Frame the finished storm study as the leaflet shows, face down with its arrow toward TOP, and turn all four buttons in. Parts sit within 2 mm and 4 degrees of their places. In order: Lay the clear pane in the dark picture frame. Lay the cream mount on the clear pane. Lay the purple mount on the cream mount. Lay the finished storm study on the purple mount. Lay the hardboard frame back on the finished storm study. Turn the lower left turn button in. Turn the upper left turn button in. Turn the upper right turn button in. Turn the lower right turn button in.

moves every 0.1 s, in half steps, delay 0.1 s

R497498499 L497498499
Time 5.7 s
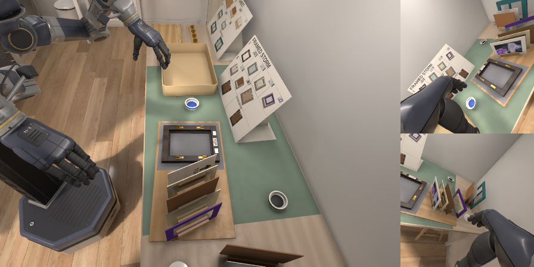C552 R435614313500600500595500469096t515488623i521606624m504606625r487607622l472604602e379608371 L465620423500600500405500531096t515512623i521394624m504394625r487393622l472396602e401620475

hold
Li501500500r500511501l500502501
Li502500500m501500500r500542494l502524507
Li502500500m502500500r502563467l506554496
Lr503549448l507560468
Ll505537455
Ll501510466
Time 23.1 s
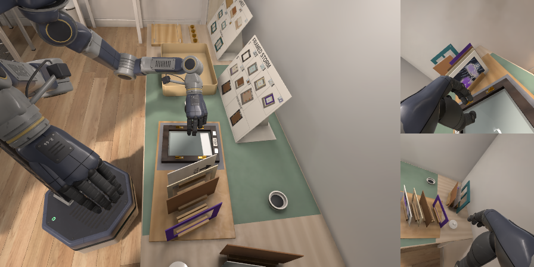C552 R455602297500600500589500454096t515488623i521606624m504606625r487607622l472604602e410596364 L505662378502597477486523596019t515471624i524437625m507436625r490460566l479461559e435642443

L501456408515478504500t500492498i499504499m500504499r500499498l500500499
L500460406514478503500t500498500i500501500m500501500r500499500l500501500
L499462404514478503500t500494498i500503499m500503499r500500499l500500499
L499466402514480503500t499502501i501498501m500499501r500500501l500500501
L500472402514482503500
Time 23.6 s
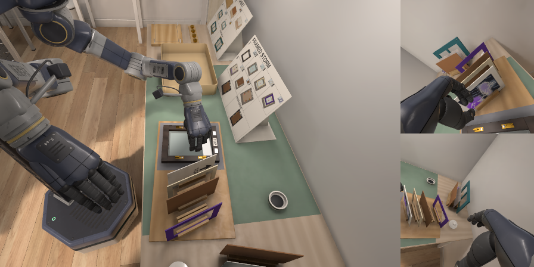C552 R455602297500600500589500454096t515488623i521606624m504606625r487607622l472604602e410596364 L506651352501600492466508594010t516465623i524440625m507439624r490460565l478461559e450635435

L499480404510484502500r500500501e555456436
L500488410507486501500i500499500
L499500433504492500500
L499508457
L497508479
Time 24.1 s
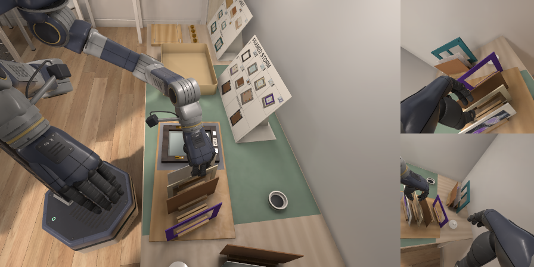C552 R455602297500600500589500454096t515488623i521606624m504606625r487607622l472604602e409596364 L507649330500600501455499589015t515468625i524438626m507438625r490460566l478461560e463624418

L498502495
hold
hold
L498506501
L498516501
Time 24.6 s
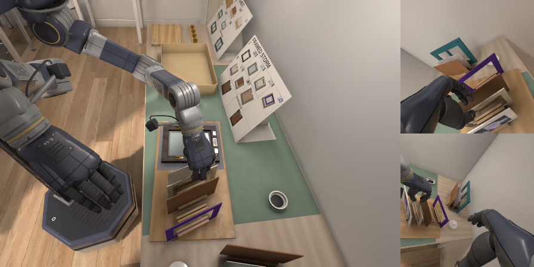C552 R455602297500600500589500454096t515488623i521606624m504606625r487607622l472604602e409596364 L507649328500600500455500589015t515468625i524438626m507438625r490460566l478461560e463624416

L497524499
L497526499
L496522500
L496518500
hold
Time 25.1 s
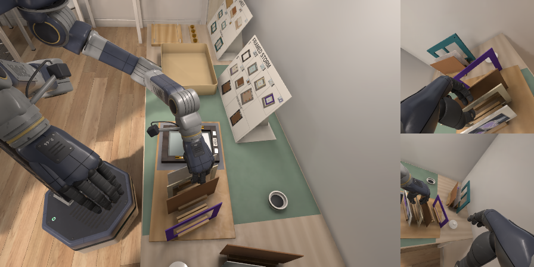C552 R455602297500600500589500454096t515488623i521606624m504606625r487607622l472604602e409596364 L507656328500600500455500589015t515468625i524438626m507438625r490460566l478461560e461627417

L497502499
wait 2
Lt500495500i500505500m500505500
Lt500494500i500506500
Lt500494500i500506500m500506500
Lt500495500i500507500m500506500
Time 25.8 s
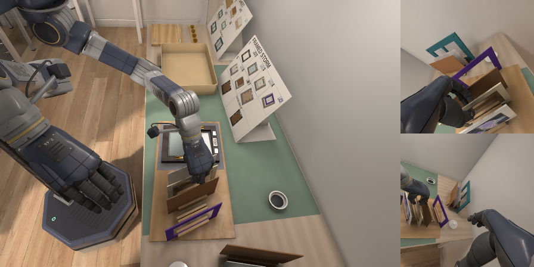C552 R455602297500600500589500454096t515488623i521606624m504606625r487607622l472604602e409596364 L507657328500600500455500589008t515465625i524442626m507442626r490460566l478461560e460628417

Lt500495500i500507500m500506500
Lt500497499i499503499m500501499
Lt501492497i498503498m499502498r500500499l501500499
Lt502485494i498506497m499505496r500500497l501500497
Lt502483493i498508496m499508496
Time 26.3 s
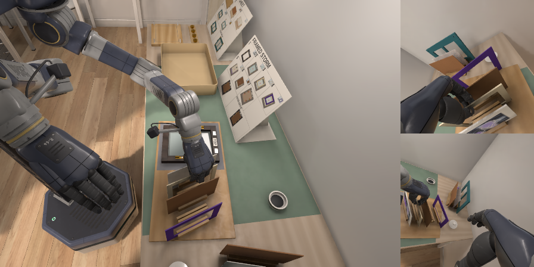C552 R455602297500600500589500454096t515488623i521606624m504606625r487607622l472604602e409596364 L507657328500600500455500589000t515461625i524446626m506446625r490460566l478461560e460628417

Li498509496r500500497l501500497
Lr500500497l501500497
Lr500500497
L497494499r500500497l500500498
L497480499
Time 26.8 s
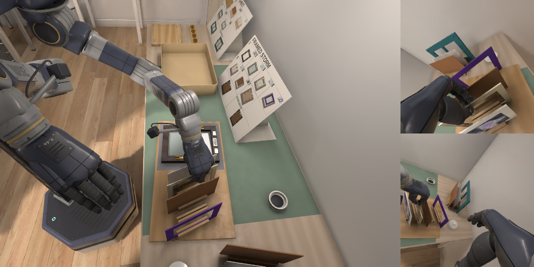C552 R455602297500600500589500454096t515488623i521606624m504606625r487607622l472604602e409596364 L507657328500600500455500589000t515459624i524447625m506446625r491460561l479461555e460628417

L497460499r500499497l500500498
L496442502e519470498
L496426502e522464501
L496410511495506498500r499499498l500499499e520464506
L493400518489510496500e517468514
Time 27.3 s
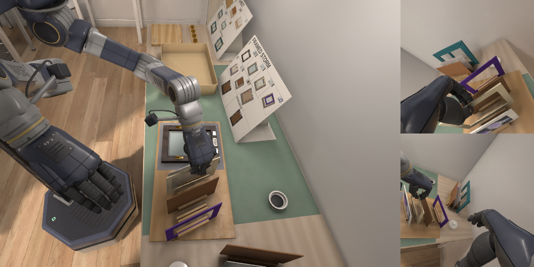C552 R455602297500600500589500454096t515488623i521606624m504606625r487607622l472604602e409596364 L507642329500600499456501590000t515459624i524447625m506446625r491459557l479461552e464622417

L491398534487514495500
L490402546487518495500r500498499l500499499
L491414563484518494500
L493432578482520493500
L493466593482520495500
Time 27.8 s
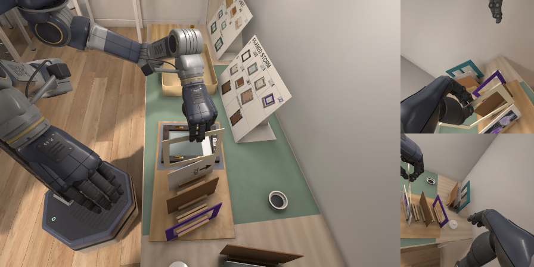C552 R455602297500600500589500454096t515488623i521606624m504606625r487607622l472604602e409596364 L505617341505599485470516594000t515459624i524447625m506446625r490457556l478459551e466617425

L494502601482520495500
L495538598484518494500e441558554
L496562589484518494500e433562542
L496578576485518496500e432562523
L498586564487516495500e437556510
